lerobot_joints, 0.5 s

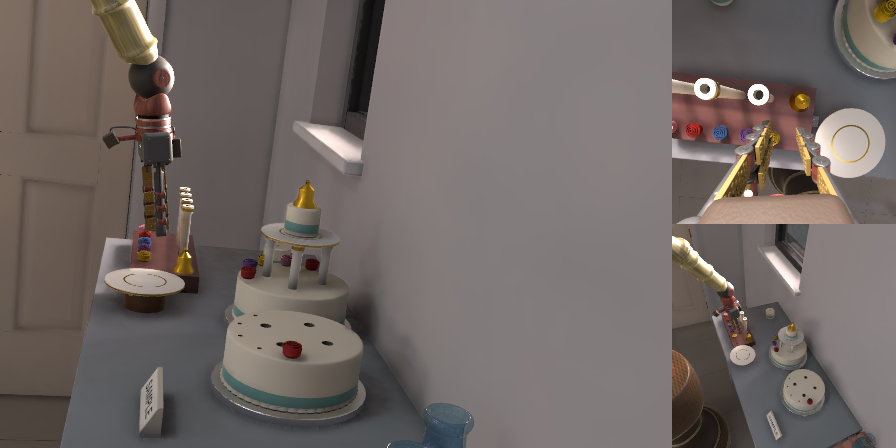R joints -1 1 34 111 -7 27 20, 503 -9 119, 13 -5 -99, -23 -97 2, 35. Torso joints 248. Base. Camera -105 -1398 509, 58 78 -22, 81 -56 15
{"j1.pos": -0.7, "j2.pos": 1.0, "j3.pos": 33.7, "j4.pos": 111.1, "j5.pos": -7.1, "j6.pos": 26.5, "j7.pos": 20.1, "grip.pos": 26, "t1.pos": 248.3, "forward.pos": 0.0, "left.pos": 0.0, "turn_left.pos": 0.0}

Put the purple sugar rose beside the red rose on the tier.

{"j1.pos": -10.1, "j2.pos": 3.9, "j3.pos": 35.6, "j4.pos": 108.1, "j5.pos": -11.1, "j6.pos": 25.8, "j7.pos": 41.4, "grip.pos": 26, "t1.pos": 248.3, "forward.pos": 0.0, "left.pos": -0.1, "turn_left.pos": 0.0}
